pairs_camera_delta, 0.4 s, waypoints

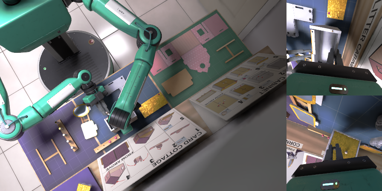R -189 81 1218, 46 81 37, 57 -59 58, 10. L -92 133 1161, 0 20 98, 53 83 -17, 5. Base. Camera 1288, 0 -20 -98

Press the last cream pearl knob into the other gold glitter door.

R: position x=+29 y=-14 z=+6 rotation rx=+8.3 ry=+26.9 rz=+8.9 grip=-10 | L: position x=+0 y=+0 z=+0 rotation rx=+0.1 ry=+0.0 rz=+0.0 grip=-5 | base forward=+0 left=+0 turn_left=+0.0
